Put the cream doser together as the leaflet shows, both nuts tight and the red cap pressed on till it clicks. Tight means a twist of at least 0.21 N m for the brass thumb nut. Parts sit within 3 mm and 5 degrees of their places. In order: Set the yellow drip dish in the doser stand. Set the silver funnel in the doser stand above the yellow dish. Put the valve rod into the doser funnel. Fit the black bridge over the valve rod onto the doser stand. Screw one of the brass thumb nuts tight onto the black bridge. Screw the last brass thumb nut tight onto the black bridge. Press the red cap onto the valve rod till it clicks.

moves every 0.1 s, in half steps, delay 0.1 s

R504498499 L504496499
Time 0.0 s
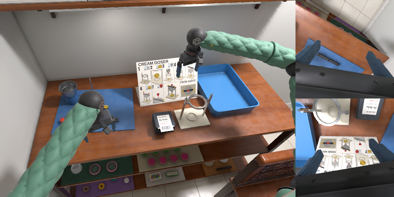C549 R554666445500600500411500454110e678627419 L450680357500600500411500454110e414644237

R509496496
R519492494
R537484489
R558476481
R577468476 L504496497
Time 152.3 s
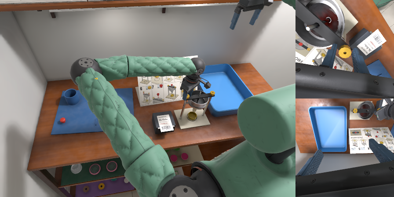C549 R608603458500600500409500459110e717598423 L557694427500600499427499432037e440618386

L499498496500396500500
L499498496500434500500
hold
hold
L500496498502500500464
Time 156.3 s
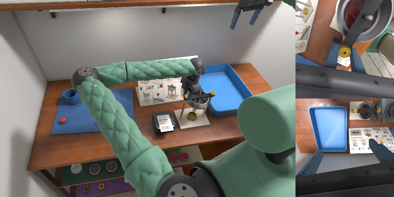C549 R608603458500600500409500459110e717598423 L557694428500600500544500410027e438630386

hold
L499498496500500500511
hold
hold
hold
L500498498500492500500
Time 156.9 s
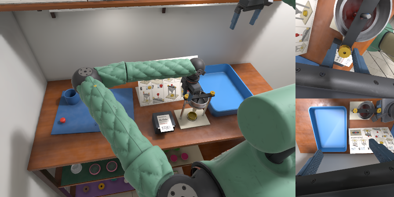C549 R608603458500600500409500459110e717598423 L557695427500600500542500409038e438630386

L500496498500454500500
L500496498500414500500e505496503
L497498496500394500500
L497498496500392500500
L499496496500392500500e505500503
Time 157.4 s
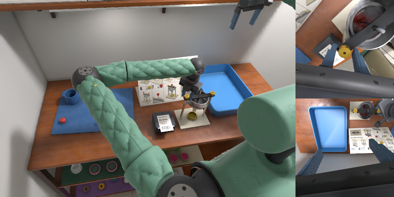C549 R608603458500600500409500459110e717598423 L557695427500600500582500443038e438629386

L500496498500392500500
L500496498502390502500
L500498498502394502500e503500504
L499498496500392500500
L499496496500394498500e502496502
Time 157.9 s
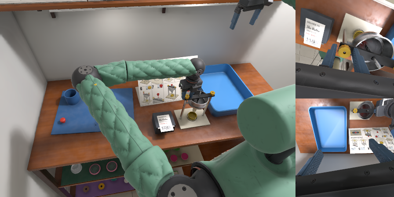C549 R608603458500600500409500459110e717598423 L557695428500600500591500541038e439628386

L499496496500394500500
L500496498500394500500
L500498498500390500500e507500505
L497498496500392500500
L499498496500394500500e505496503
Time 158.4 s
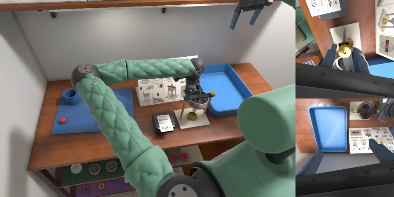C549 R608603458500600500409500459110e717598423 L557694428500600500513500599038e439626386

L499498496500394500500
L500496498500394500500
L500496498500392500500e505496503
L499496496500394500500
L499496496500392500500
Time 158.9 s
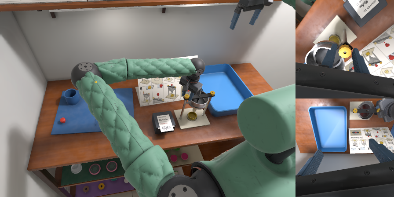C549 R608603458500600500409500459110e717598423 L557695427500600500430500571038e439623386

L499498496500392500500e505496503
L498498498500400500500
L498498498500438500500
hold
L499496496
